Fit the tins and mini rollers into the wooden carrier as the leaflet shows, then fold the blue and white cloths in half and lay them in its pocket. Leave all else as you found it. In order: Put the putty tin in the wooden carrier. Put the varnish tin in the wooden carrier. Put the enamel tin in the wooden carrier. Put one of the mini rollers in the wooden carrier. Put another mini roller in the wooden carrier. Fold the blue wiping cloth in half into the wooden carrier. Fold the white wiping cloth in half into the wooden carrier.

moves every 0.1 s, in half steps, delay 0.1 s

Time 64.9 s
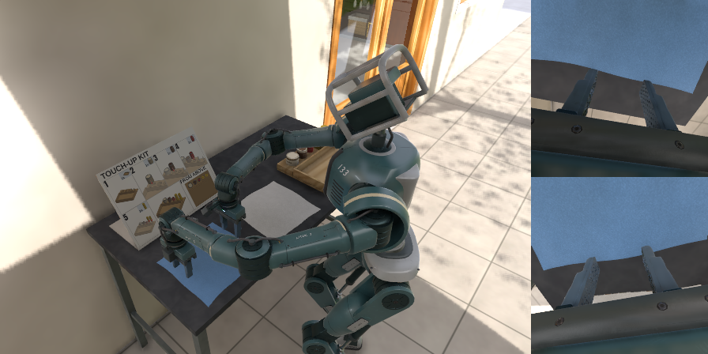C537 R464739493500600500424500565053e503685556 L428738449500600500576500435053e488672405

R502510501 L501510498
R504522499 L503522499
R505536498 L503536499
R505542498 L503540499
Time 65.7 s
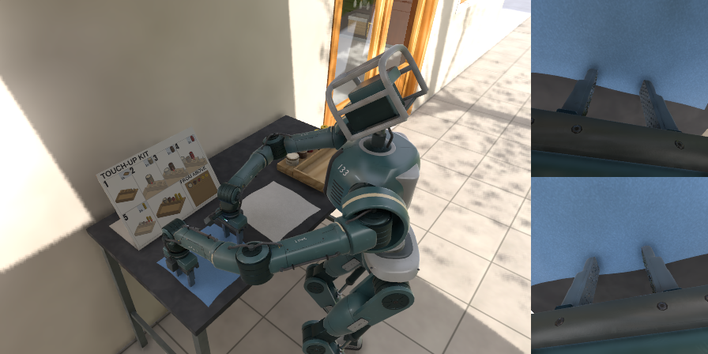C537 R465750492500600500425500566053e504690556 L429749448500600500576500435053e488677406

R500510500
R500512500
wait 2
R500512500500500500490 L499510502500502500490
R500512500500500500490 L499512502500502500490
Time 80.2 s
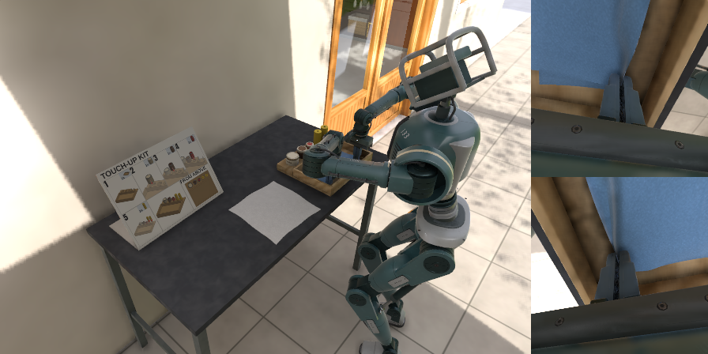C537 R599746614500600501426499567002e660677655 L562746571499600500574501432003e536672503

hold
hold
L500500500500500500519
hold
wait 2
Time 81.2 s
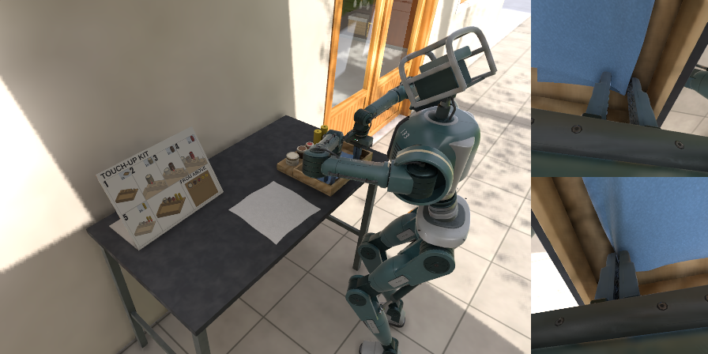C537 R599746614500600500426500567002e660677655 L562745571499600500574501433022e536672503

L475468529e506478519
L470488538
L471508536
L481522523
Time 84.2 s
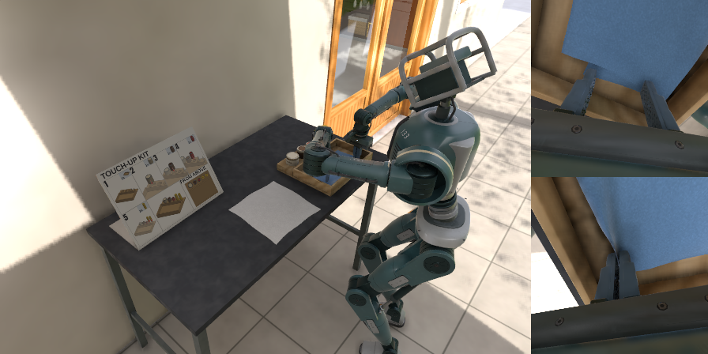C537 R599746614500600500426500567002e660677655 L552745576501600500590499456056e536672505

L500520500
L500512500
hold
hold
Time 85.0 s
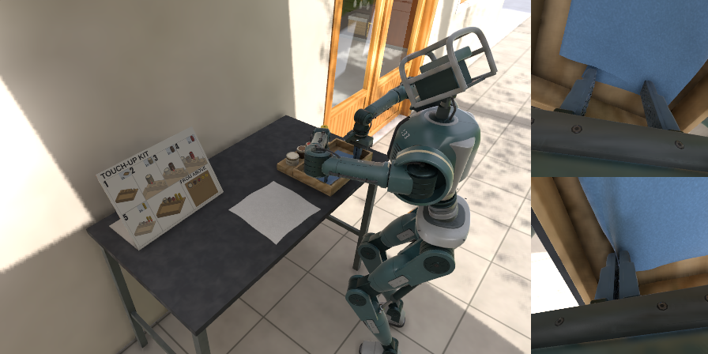C537 R599746614500600501426499567002e660677655 L551747578501600499589499454056e537674506

L494510506500508500500
L498510499502508501505
L501510496501508503500
L504510493499506502506
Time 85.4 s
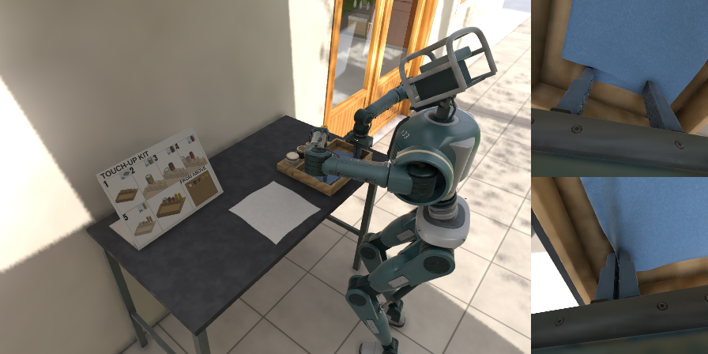C537 R599746614500600501426500567002e660677655 L550747579501600500586499449060e537674507

L505510491498506499500
L505510491498506499506
L505510491499506502500
L504510493499506502506
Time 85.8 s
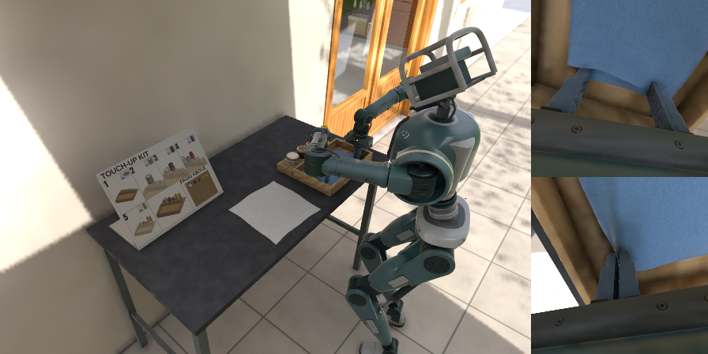C537 R599746614500600501426500567002e660677655 L551747578501600500584499445071e537674507

L505510491
L507510492500504500505
L504510493500504500500
hold
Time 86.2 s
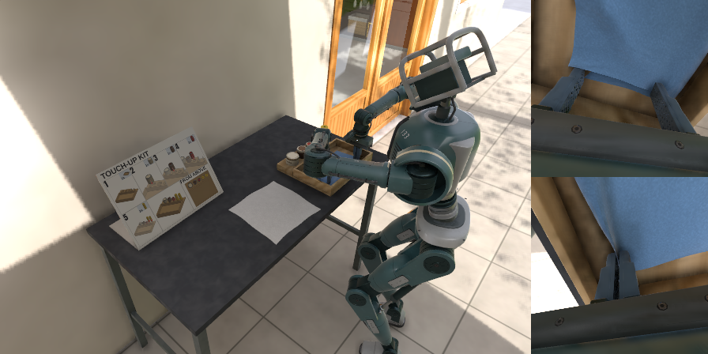C537 R599746614500600500426500567002e660677655 L552747577501600500582499443082e537674506

hold
R500502500500500500520
hold
hold
L501510496499502502500
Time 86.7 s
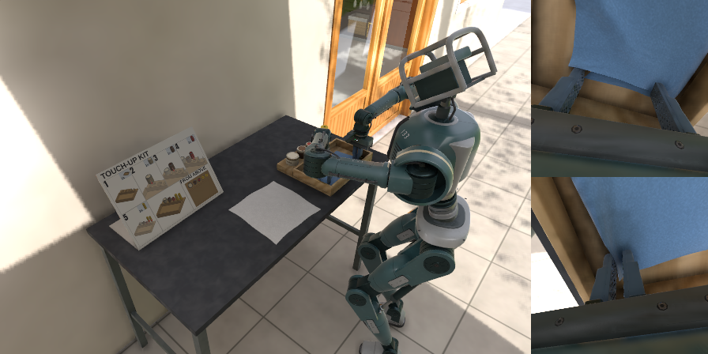C537 R599746614500600501426499567014e660677655 L552747577501600500582499443082e537674506

hold
hold
hold
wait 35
R500492500 L501502498
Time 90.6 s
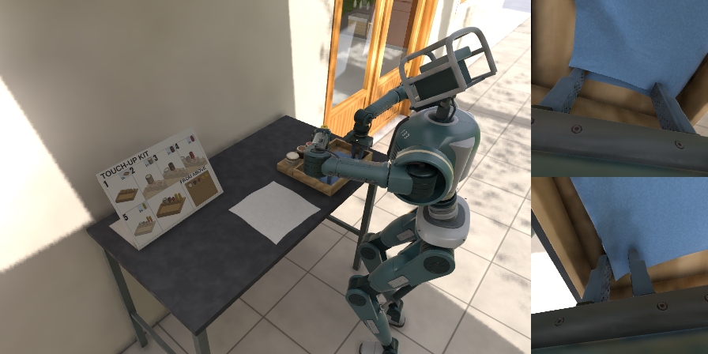C537 R599746614500600500426500567022e660677655 L552747577501600500582499442082e537674506

R500480500 L501490498
R500456500 L501462498e497472497
R498430499e504490499 L499430497e496456494
R490414492501500498531e486472504 L492412493e494450485
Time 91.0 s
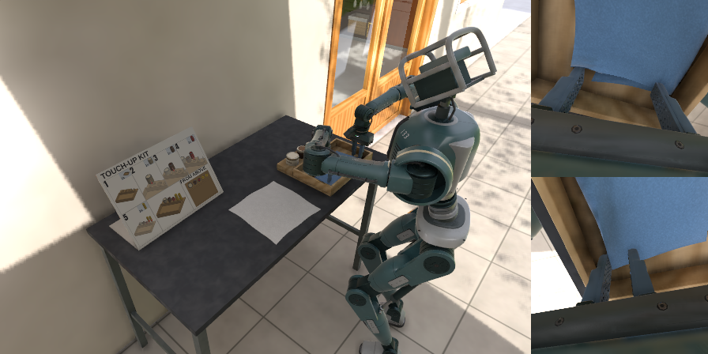C537 R599739614500600501426499567022e661675656 L552741576500600499582499442082e536671505

R476410479 L481408483e491450471
R455422465 L465418467500502500471
R438446451500502500500 L449438451498504499500
R427470441 L436460440498506499500
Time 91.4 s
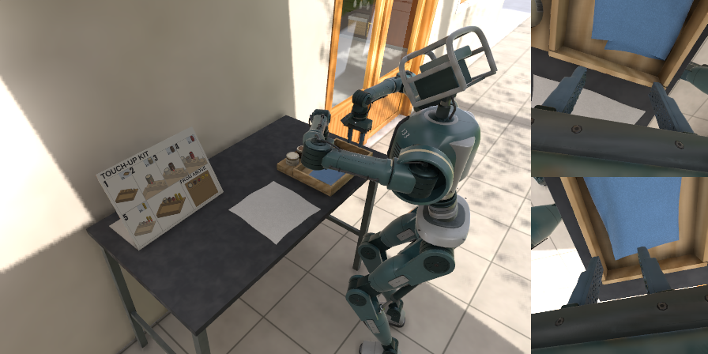C537 R592721608500600501426500568048e652670656 L546722571500600500581500441073e534661499

R420488437 L429480435500506500500
R420498437500502500500 L426494432500506500500
R420502437 L425500430500506500500e493498428
R419502434 L425500430500506500500e497494435
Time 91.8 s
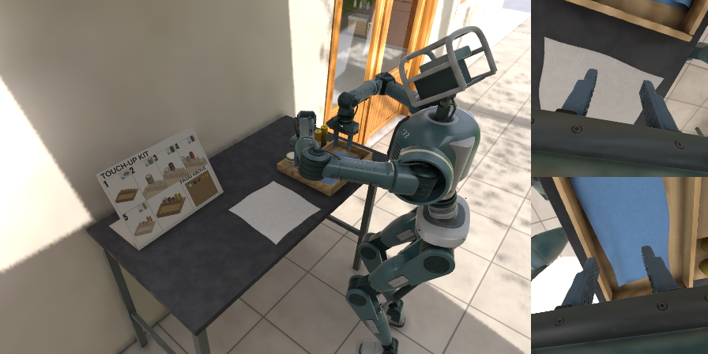C537 R574718594500600501427500569053e627670651 L530718556500600500578499438053e531659484

R418500436500502500500 L426500432500504500500
R416500435 L425500430499504502500
R418502436 L427502430499506502500
R418500436499502502500 L427500430500506500500
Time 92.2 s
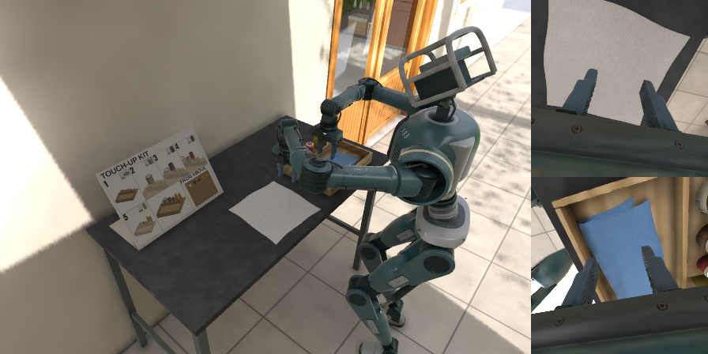C537 R556719580501600501428500569053e606670638 L513718541500600500576500435053e530659470

R418500436 L426500432500504500500
R418502436 L426502432499504502500
R418506436 L426506432499506502500e505500472
R423520440499502502500 L429520435500506500500
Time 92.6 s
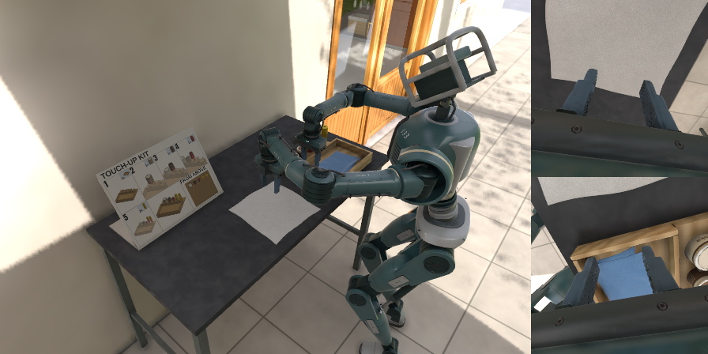C537 R537719566501600501429500570053e591669621 L497719526500600500573500432053e531661460

R432542447 L437540442500504500500
R446562460 L454560457500504500500
R464576475 L471574473
R482572490 L487568487499500502500
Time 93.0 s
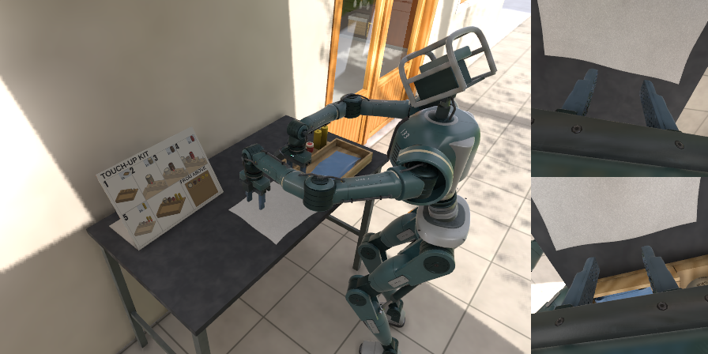C537 R524729555501600501429500571053e582672603 L485729514501600500571500429053e532665457

R494552500 L495548496
R499530502 L498526499
hold
L502502501
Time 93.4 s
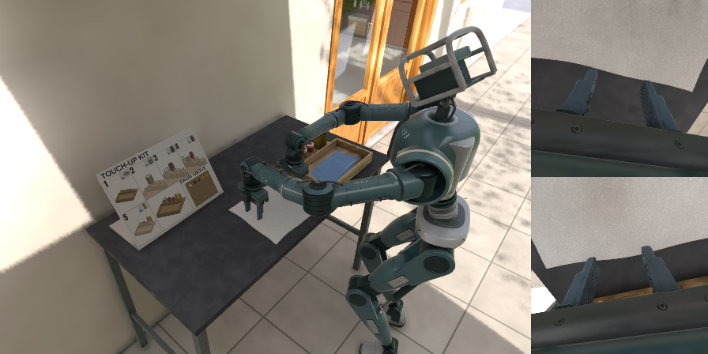C537 R523739554501600501429500571053e581678600 L483738513500600500571500429053e532670457

hold
L500500500
R500506500 L500506500
R500516500 L502516501
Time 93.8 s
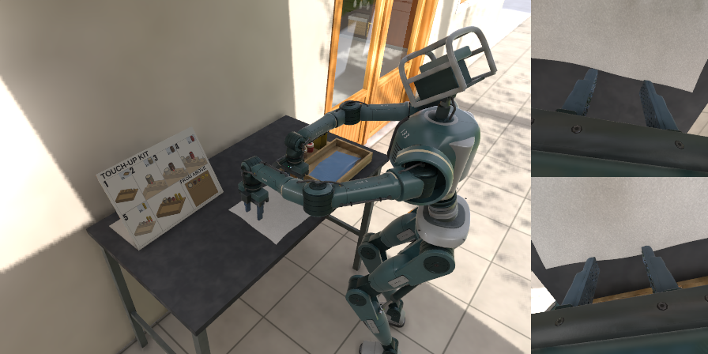C537 R523739554500600501429500571053e582678600 L484738513500600500571500429053e532670457

R499528502 L502528501e502504501
R499540502 L503538499500498500500
R502540501500498500500 L504540499
R500532500 L502534501
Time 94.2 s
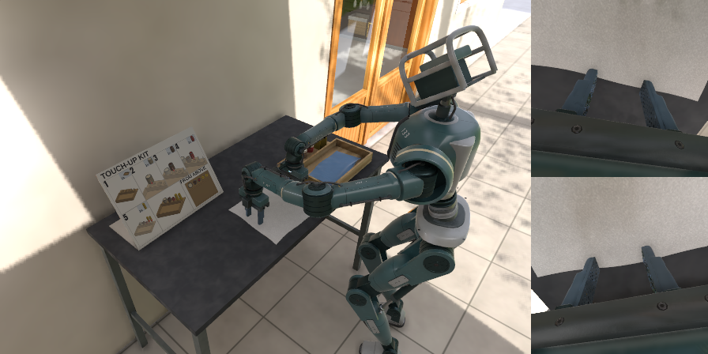C537 R523746555501600501429500570053e582681599 L484745513500600500571500430053e532672458

R500526500 L500524500
R500522500 L500520500
R500514500 L499516502
R500512500
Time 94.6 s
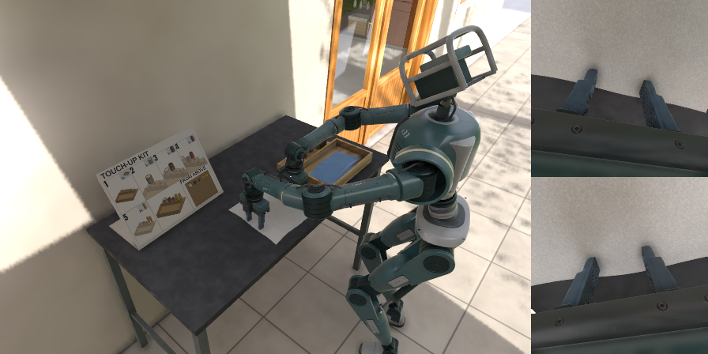C537 R523750555500600501429500570053e582684599 L484750513500600500571500430053e532675459

hold
hold
R500512500500500500490 L500510500500500500490
R500512500500502500490 L500510500500500500490
R500512500500502500490 L499510502501500498490
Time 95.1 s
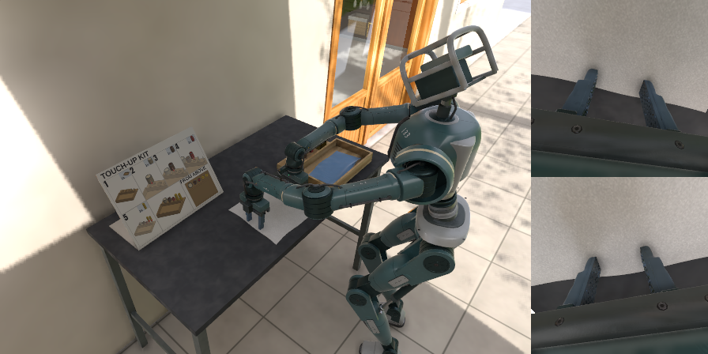C537 R523750554500600501429499570046e582684598 L484750513499600499571500430048e532675459

R499512502500500500490 L499510502501500498490
R499512502500500500490 L500510500500500500490
R499512504500500500490 L501510498500500500490
hold
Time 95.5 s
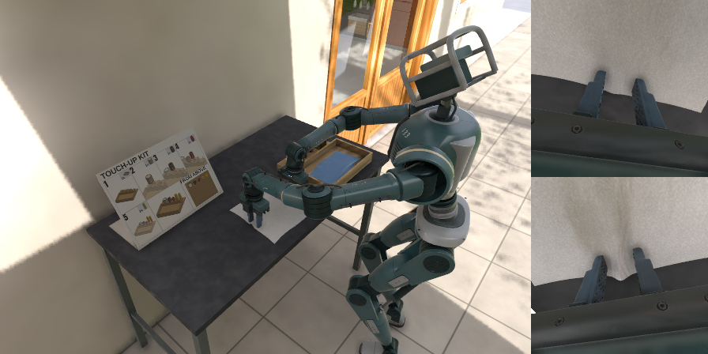C537 R523750554500600500429499570029e582684599 L484750514499600499571500430029e532675459

R499512502501500498490 L501510498501500498490
R499512502501500498490 L501510498500500500490
R499512502500500500491 L501510498498500499492
hold
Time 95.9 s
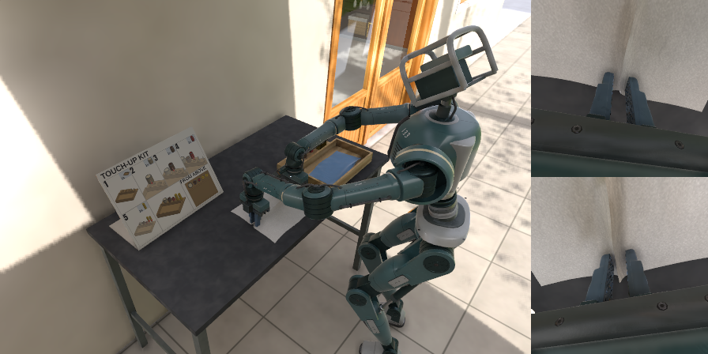C537 R523750554500600501429500570012e582684598 L484750514499600500571501430012e532675459

L501510496499500497495
R501512503501500498495
hold
hold
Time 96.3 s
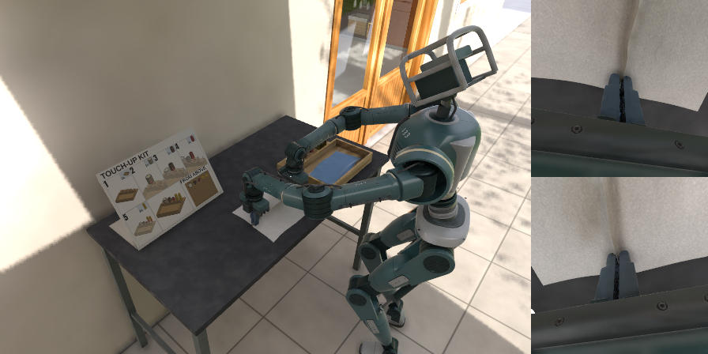C537 R523750554500600500428500570002e582684598 L484750514500600500571500430002e532675459

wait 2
R499498502 L501496496
R499478502 L501476496
R499442502 L500440500
R502412501 L500412500e499456489
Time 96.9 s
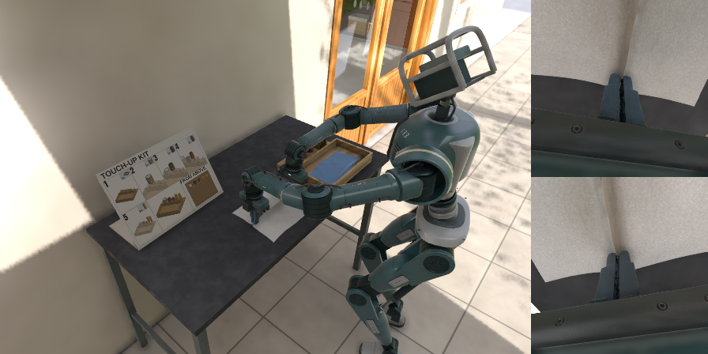C537 R523747555500600501429500570002e582683599 L484746513500600500571499430002e532674458

R502400501 L501400498
R502396501 L500396500500500500500
R504392506 L504392506
R510396514 L512396515
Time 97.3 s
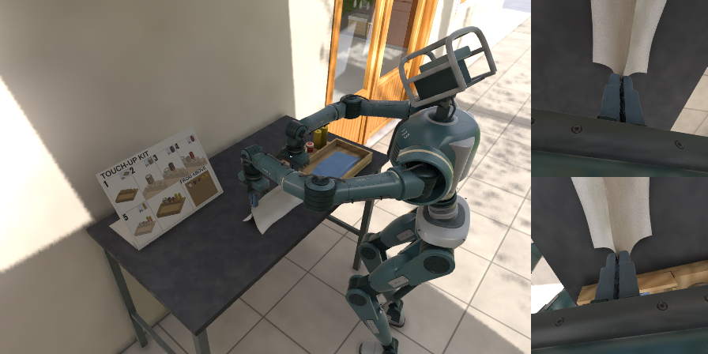C537 R523724555500600501429500570002e581672601 L484724514500600500571500430002e532665456

R524410536 L524410536e500458519
R536428557 L537428557e497460533
R546452575500498500500 L549452574e497472539
R553476586 L554476582500498500500e495484547
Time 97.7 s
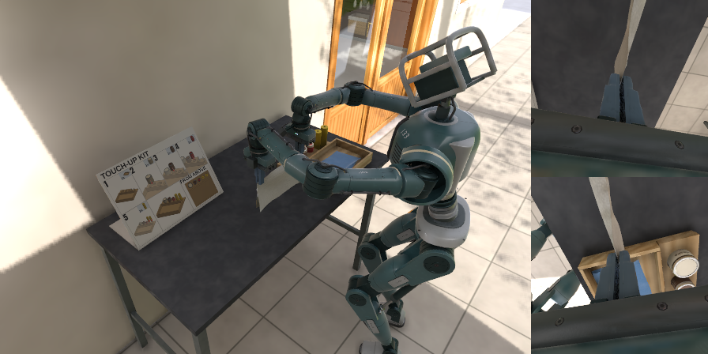C537 R529705564500600501428499570002e585662610 L491705523500600500571500430002e532656460

R558490590 L559492588e494490553
R558498590 L560500590e494496559
R557502592 L560502590e498498563
R557502592501498498500 L559502588500498500500e501492570
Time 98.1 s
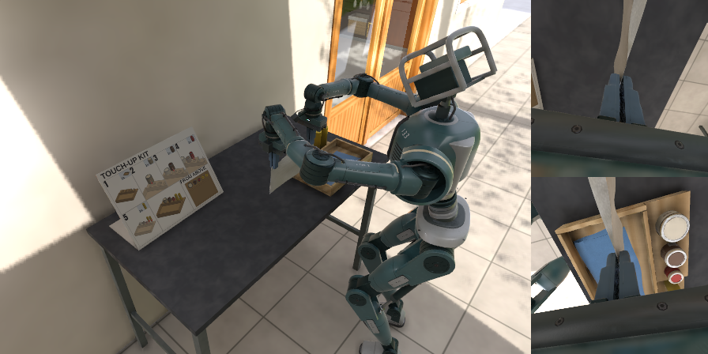C537 R542703584499600501428499569002e597662629 L504703543500600500572500431002e531653471

R558500590 L559500588
R556498589 L559500588
R556500589 L559502588
R558500590500498500500 L559502588500498500500
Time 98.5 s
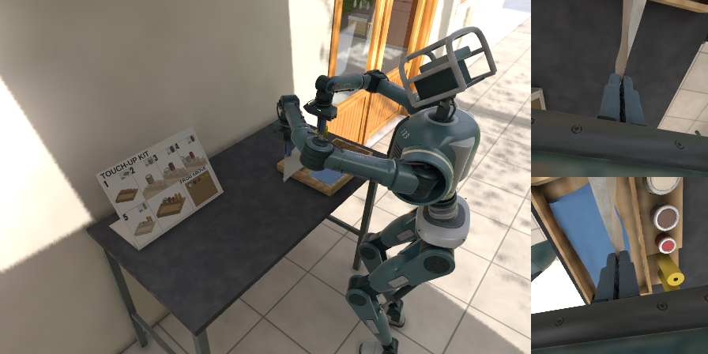C537 R555703604500600501427499569002e613664644 L518703562500600499573500431002e533652487

R558500590 L559500588e525496582
R556500589 L559500588e531494581
R553500586 L557500585e537498578
R549500578501498498500 L552502577e539502572
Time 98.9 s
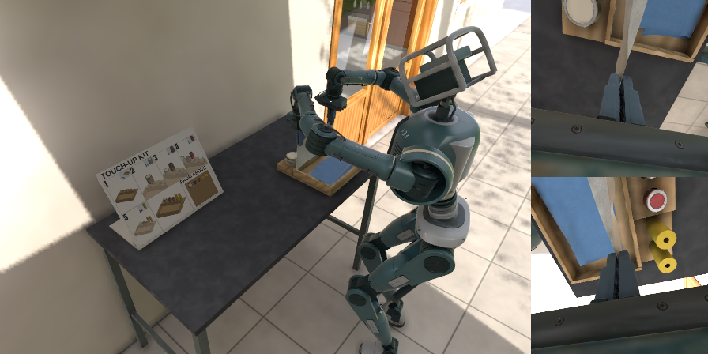C537 R568703624499600501427499568002e633665653 L531703582500600499573500432002e538652506

R537500559 L537500557
R522500535 L522500535500498500500
R509498516 L510500514
hold
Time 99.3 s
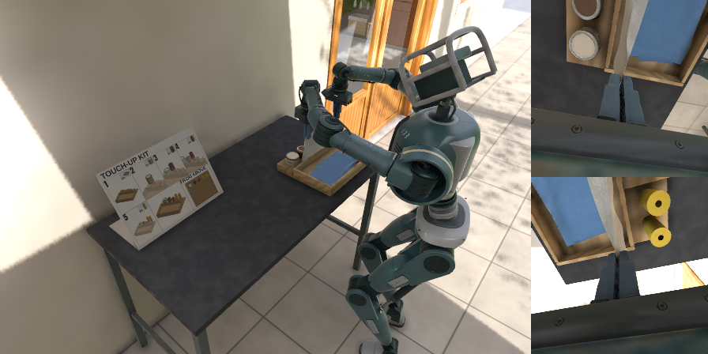C537 R575703635500600501426500567002e645666655 L538703593500600499574500433002e546652518

L500500500
hold
hold
hold
hold
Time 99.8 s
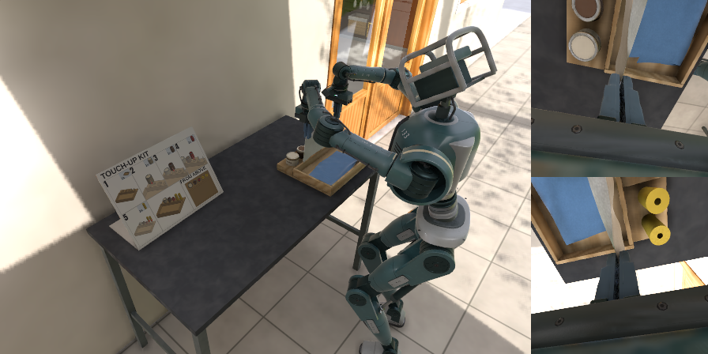C537 R575703635500600501426499567002e645666655 L538703593500600499574500433002e546652519

hold
hold
hold
R500514500 L500514500
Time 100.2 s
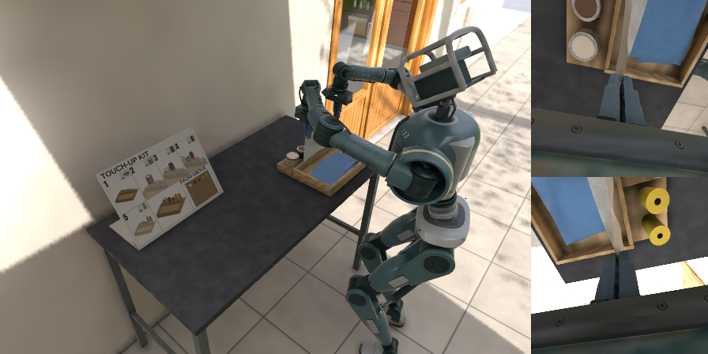C537 R575703635500600501426499568002e645666655 L538703593500600499574500433002e546652519

R500530500 L500530500
R500548500 L498548499
R503560499 L501560498
R512556489 L512556489
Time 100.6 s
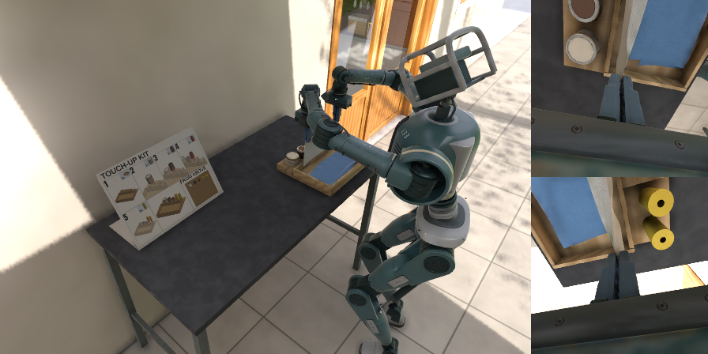C537 R575709635500600501426500567002e646668656 L538709593500600499574500433002e545656519

R524546479 L524544481
R531536472 L528536474e483508471
R533536471 L531538471e484506473
R531540472 L531538471501500498500e484510473
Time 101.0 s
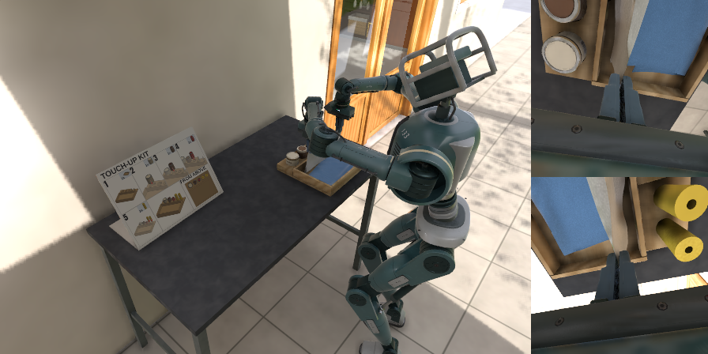C537 R580720631500600501426499567002e650671656 L543720589499600499574500433002e542660515

R531542472 L531540471
R531540472 L531542472
R533542473 L531542472
R533542473 L531542472
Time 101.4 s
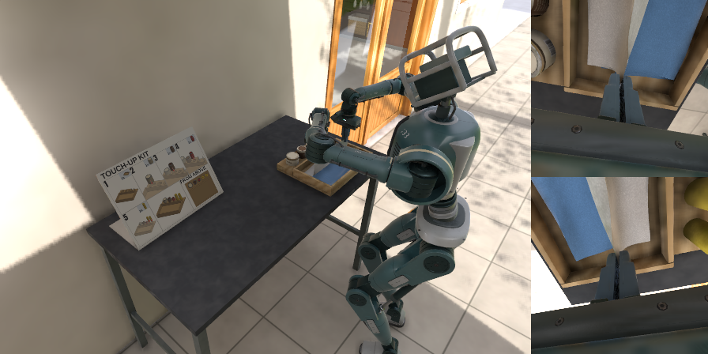C537 R587729625500600501426499567002e655673656 L550729583500600500574500432002e538663510

R531542472 L531542472
R531542472 L529542472
R530540474 L528540474
R526534479 L525534477e498508495
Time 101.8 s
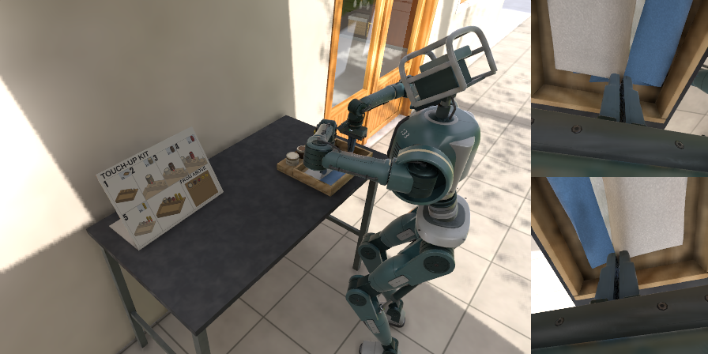C537 R593738619500600501426499567002e658676656 L556739576500600500574500433002e537667506

R518524485e503502499 L519524483
R509512492e500496500 L510512491
hold
hold
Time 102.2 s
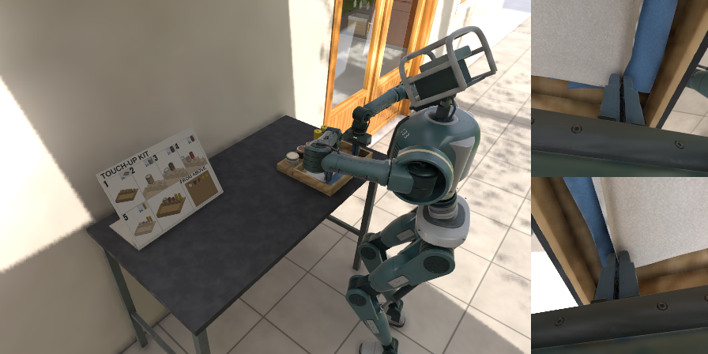C537 R597744615500600501426499567002e659677655 L560744573500600500574500433002e536669505

R500500500
R500500500500502500520 L500500500500500500519
hold
hold
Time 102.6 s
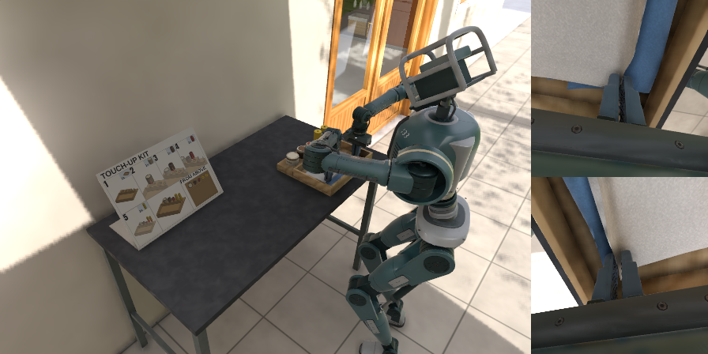C537 R598744615500600501427499568012e659677655 L560744573500600500574500433008e536669505

hold
R500498500 L500498500
R500488500 L500486500
R500470500 L499470502
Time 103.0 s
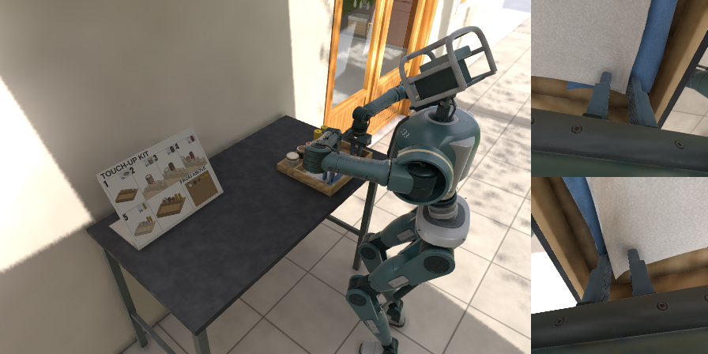C537 R598743615500600501427499568022e659677655 L560744573500600500574500433021e536669505

R500444500 L500444500
R500420500500498500538 L500420500500500500538
R504406501 L497406497
R506404506 L494402494
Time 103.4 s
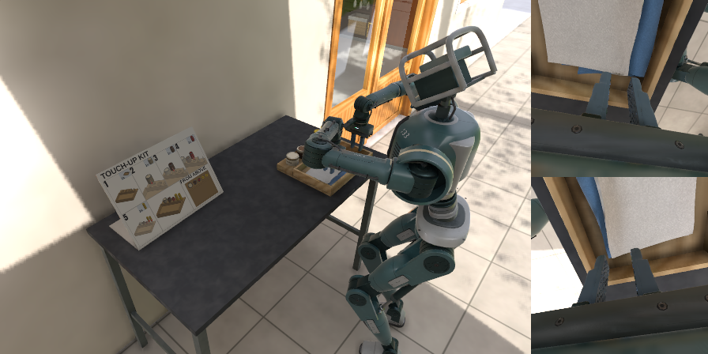C537 R598729615500600501426499567033e661673656 L560730573500600500574500433027e536663503

R511406512 L489406488
R514416515 L486418485e501450477
R513440513 L488438485e502462482
R509464510 L492462491
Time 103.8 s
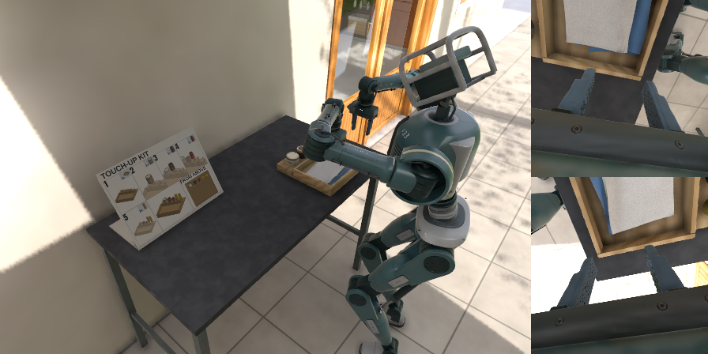C537 R600709618500600501426499567060e663668656 L558710570500600500574500433059e535652499

R504484506 L495484496
hold
hold
hold
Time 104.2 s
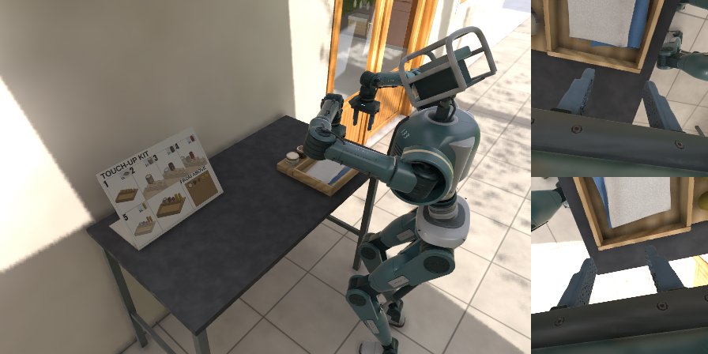C537 R601706619500600501426499568060e664667656 L557707569500600500574500433059e536650497

hold
hold
hold
hold
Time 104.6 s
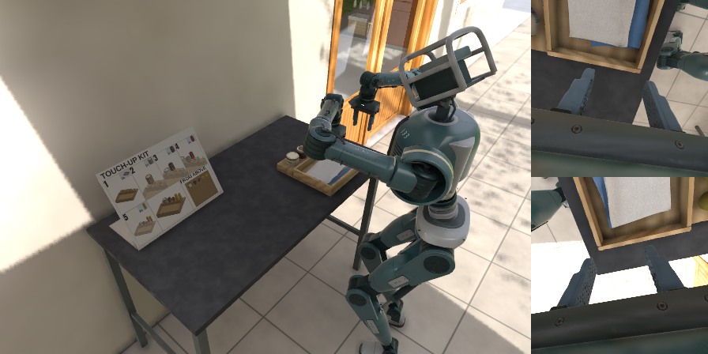C537 R601706619500600501426499568060e664667656 L557707569500600500574500433059e536650497

hold
hold
hold
hold
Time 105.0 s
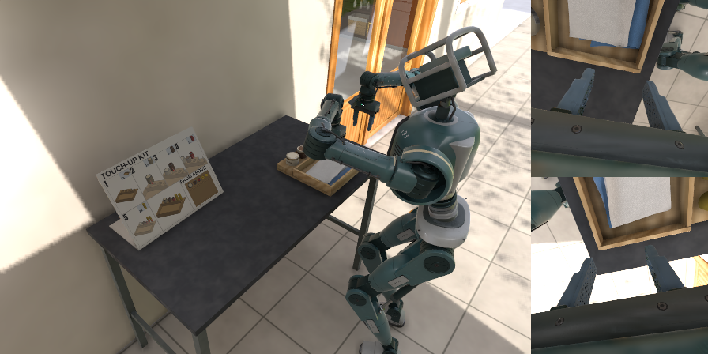C537 R601706619500600501426499567060e664667656 L557707569500600500574500433059e536650497

done
